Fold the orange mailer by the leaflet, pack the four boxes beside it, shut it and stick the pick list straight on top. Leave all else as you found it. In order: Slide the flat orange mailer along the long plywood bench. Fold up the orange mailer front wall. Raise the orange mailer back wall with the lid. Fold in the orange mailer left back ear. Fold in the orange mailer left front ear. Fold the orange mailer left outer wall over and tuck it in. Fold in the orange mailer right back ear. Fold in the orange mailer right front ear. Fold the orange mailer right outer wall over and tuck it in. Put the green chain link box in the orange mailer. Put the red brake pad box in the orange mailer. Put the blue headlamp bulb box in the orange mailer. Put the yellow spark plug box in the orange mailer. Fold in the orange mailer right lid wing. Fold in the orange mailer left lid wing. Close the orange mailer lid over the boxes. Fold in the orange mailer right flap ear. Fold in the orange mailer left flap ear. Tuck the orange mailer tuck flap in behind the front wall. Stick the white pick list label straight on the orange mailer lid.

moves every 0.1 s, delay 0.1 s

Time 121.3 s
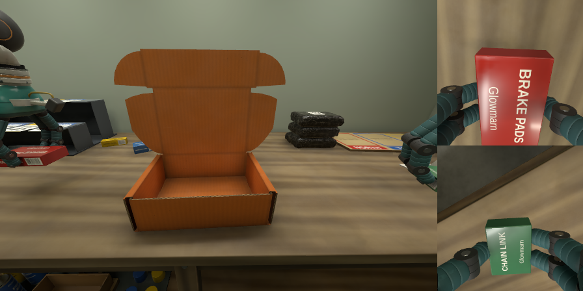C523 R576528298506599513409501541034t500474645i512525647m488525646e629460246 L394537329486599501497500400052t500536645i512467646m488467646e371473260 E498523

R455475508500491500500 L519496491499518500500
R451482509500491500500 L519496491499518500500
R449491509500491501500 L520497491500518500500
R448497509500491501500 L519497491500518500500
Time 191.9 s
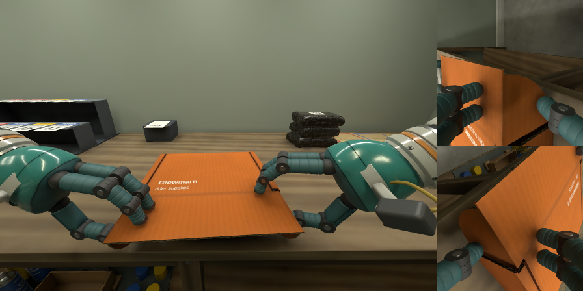C523 R520546299431564532442423528050t500466645i512533646m488533646e625481255 L465546290579561497439579503051t500535645i512467647m488466646e366503239 E498523

hold
R500500500501500501500 L500501500
L500502500t500499501
hold
R499500501 Lm500501501
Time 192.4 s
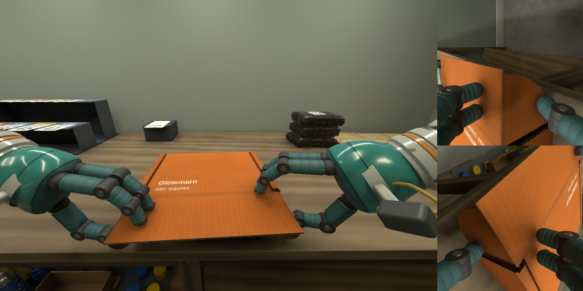C523 R521546299430563533443423527050t500465645i512533646m488533646e626481254 L465546290579561497439579503050t500534646i512467647m488466646e366504239 E498523

hold
Rt500502500
R500500500
hold
L500502500
L500503500
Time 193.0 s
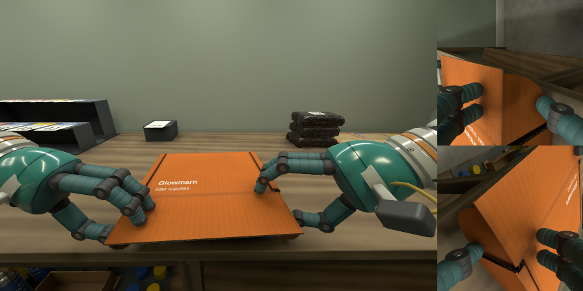C523 R520546299430563533443423527050t500466645i512533646m488533646e626482254 L465546290579561497439579503050t500534646i512467647m488466647e366504239 E498523

L501503500m500502499
Rt500501500 L501503500
L500503500t500501499i500501500
L500503499
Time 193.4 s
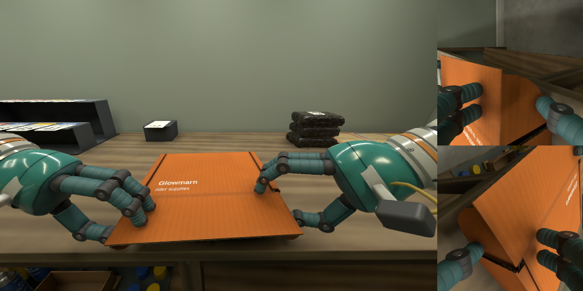C523 R520546299430563533443423527050t500466645i512533646m488533646e626482254 L465547290579561497439579503051t500534646i512466647m488465646e366504239 E498523

Rt500501501 L501503499m500504500
L501503500
L500504500t500497500i500503500m500503500
Rt500501500 Lt500494500i500504500m500505500
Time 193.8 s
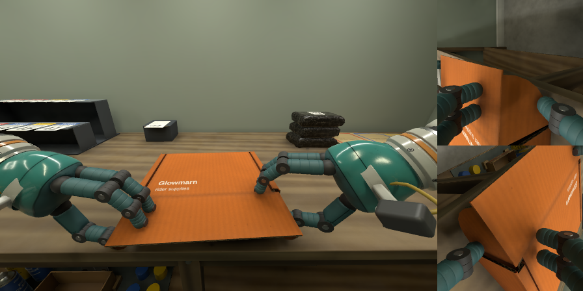C523 R520546299430563533443423527049t500466646i512533646m488533646e626482254 L465547290579561497439579503052t500535645i512466647m488465646e366504238 E498523

hold
Li500505499m500507499
Lt500499499i500504499m500505499
Rt500500499 Lt500499500
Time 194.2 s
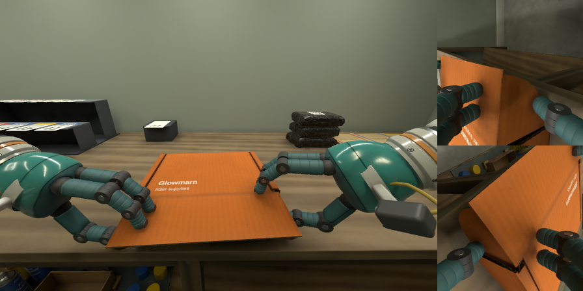C523 R520546299430563533443423527049t500466646i512533646m488533646e626482254 L465547290579561497439580503048t500530645i512467647m488464646e366505238 E498523

Lt500501500i500503500m500504500
Lt500502500i500502500m500503500
L500498500499500503500i500501500m500502500
R500500500499500499500 L500495500500499505500t500502501
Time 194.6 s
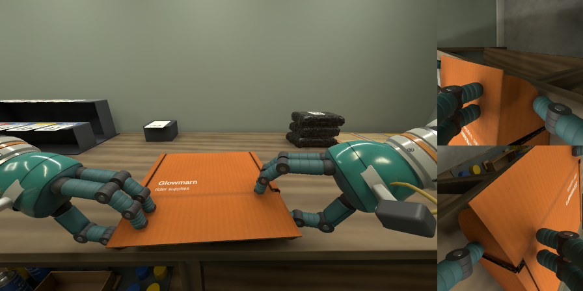C523 R520546299430563533443423527050t500466645i512533646m488533646e626482254 L465547290579561497439579503049t500532645i512467647m488464646e366504239 E498523

L500496500500499504500m500503500
L500498500500500502500t500499500i500502500m500504500
R500500500 Lt500498499m500502500
Lt500497499m500502500
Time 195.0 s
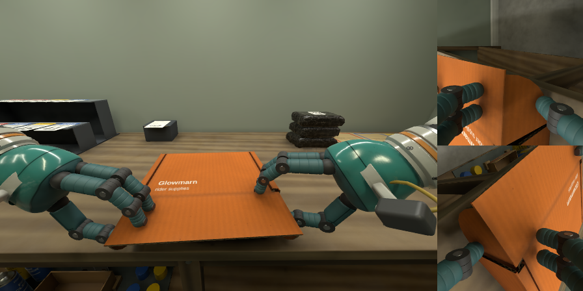C523 R520546299431564532442423528050t500466645i512533646m488533646e625481255 L465546290576565497435576502049t500533645i512467647m488466646e366502240 E498523

Lt500498500i500502500
Lt500499500i500501500
Lt500500501m500501500
L500502500
L500503500
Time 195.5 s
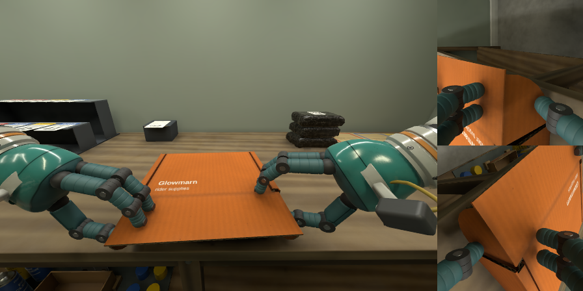C523 R521546299431564532442423528050t500466645i512533646m488533646e625481255 L465546290576565497435576502048t500532646i512468647m488466646e366502240 E498523

L500504500
Lt500501500
L500503500i500501500
L500503500
